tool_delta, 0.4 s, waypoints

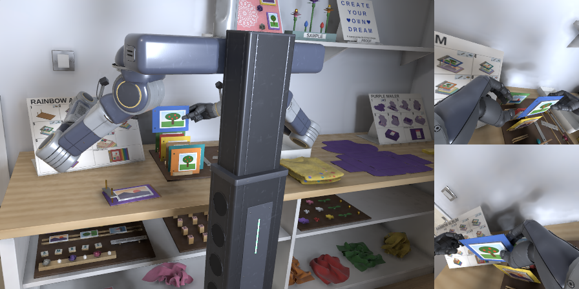R -118 355 1474, -84 42 -33, -37 -1 93, 1, tips 15 39 124, 23 55 125, 7 54 126, -10 42 56, -22 42 51. L -311 345 1397, 84 43 33, 36 0 -93, 17, tips 15 -31 125, 24 -63 126, 6 -63 125, -10 -40 66, -21 -39 60. Base. Camera 556, 2 30 95, 100 -6 0

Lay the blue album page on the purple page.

R511497528500500500499t502520492i498490496m499489495r500500500l500500500 L500500500t500500500r500500500l500500500 B500500500
